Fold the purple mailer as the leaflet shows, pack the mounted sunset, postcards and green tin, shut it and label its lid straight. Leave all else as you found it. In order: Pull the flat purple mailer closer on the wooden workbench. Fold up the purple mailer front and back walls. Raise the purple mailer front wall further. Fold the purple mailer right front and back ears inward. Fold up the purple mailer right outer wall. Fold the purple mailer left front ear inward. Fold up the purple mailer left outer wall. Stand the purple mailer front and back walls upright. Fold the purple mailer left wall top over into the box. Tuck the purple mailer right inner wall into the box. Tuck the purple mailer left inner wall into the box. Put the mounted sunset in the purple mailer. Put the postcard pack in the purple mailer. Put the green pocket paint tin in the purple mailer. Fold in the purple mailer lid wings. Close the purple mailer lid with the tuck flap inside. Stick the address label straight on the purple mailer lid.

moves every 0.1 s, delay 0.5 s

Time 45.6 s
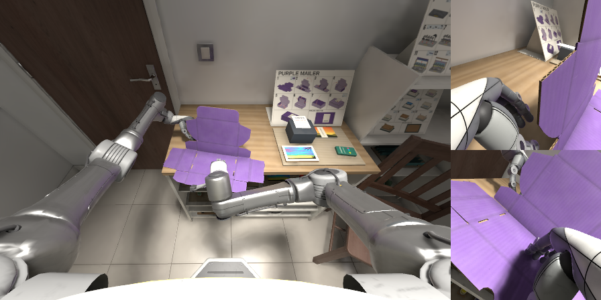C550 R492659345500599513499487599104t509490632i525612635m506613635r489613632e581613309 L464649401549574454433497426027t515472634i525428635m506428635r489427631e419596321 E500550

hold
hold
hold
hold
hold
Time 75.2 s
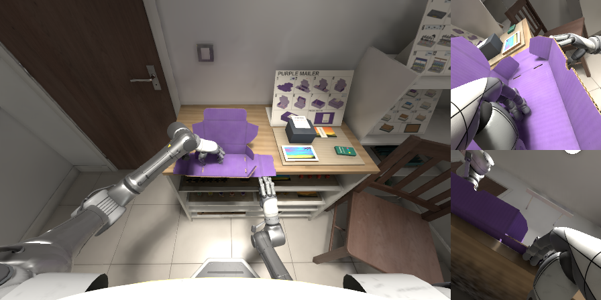C550 R545677347486511598497401511080t511503634i525599636m506599635r488600631e557646227 L486657366500600500404500474058t513486634i525412635m506413635r489411631e408622295 E500550

R496482498490494487500 Lm501497501
R495483497489496487500i501504499
R493484498488497488500m499500500
R491485498488498488500i501506499
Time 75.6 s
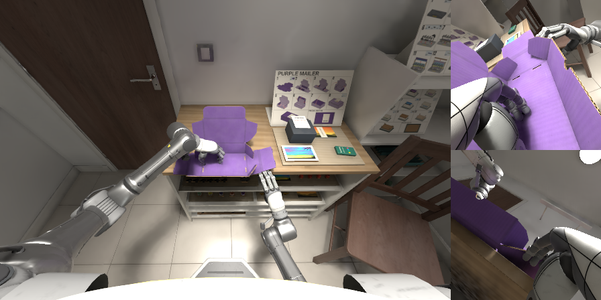C550 R546667348478515596478403510079t511503634i525598636m507598635r488600631e567645223 L486657366501600500404501473057t513486634i525412635m506413635r489411631e408622295 E500550

R490486498488499487500 Lm500497501
R488487497488500487500i501506499m500499500 Lm500496501
R486489497488502488500i501506499
R485490498489503488500i501506499 Lt500497501
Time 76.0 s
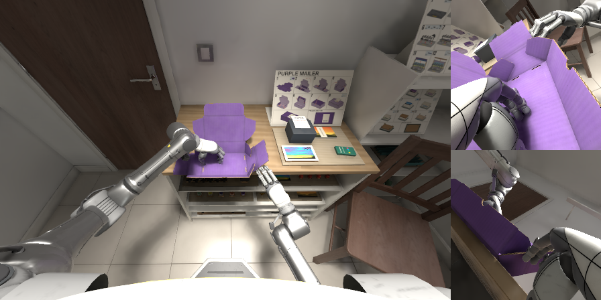C550 R544661347476536590458412523079t511503634i524596636m507600635r488600631e578643216 L486657366501600500404501474058t513486634i525412635m507413635r489411631e408622295 E500550

R483492498489504488500i501506500
R481494498489505488500i502507500 Lm500496501
R482497498491505489500
R484500498494504491500i504509499
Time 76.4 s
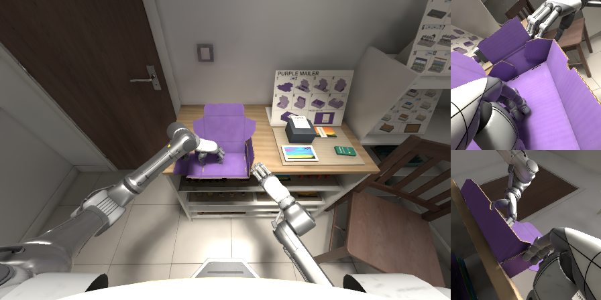C550 R539656345485556581443428539080t511503634i524598635m506600635r488600631e588640214 L485657366501600500404501474058t513486634i525412635m507413635r489411631e408622295 E500550

R489501499 Lt501496500
Ri505510499
Ri506511499
hold
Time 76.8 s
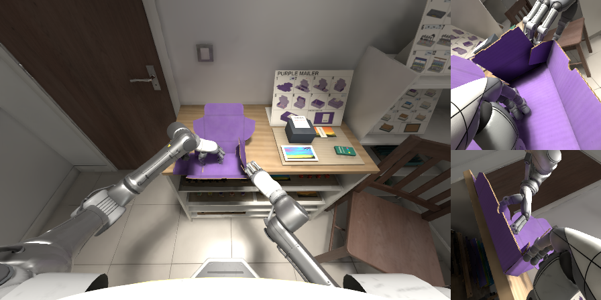C550 R533653344502570571435446554079t511503634i523596636m506599635r488600631e591640220 L485657366501600500403501474059t512487634i525412635m507412635r489411631e407622295 E500550

R498501500499499501500i507512498 Lt501496500
R511501499497500507500i507513498
R525500498495501514500
R531502498492503515500i504508499
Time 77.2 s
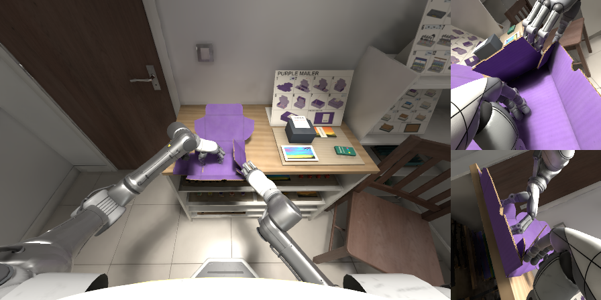C550 R532653344508572569434452558079t511503634i522596636m506599635r488600631e588641222 L485657366501600500403501474059t512487634i525412635m507411635r489411631e408622295 E500550

R533506497488505512500i501502500
R533506496486506510500i500498500
R530504496486506509500i497493501 Lm500499500
R519502498491504505500i496492501
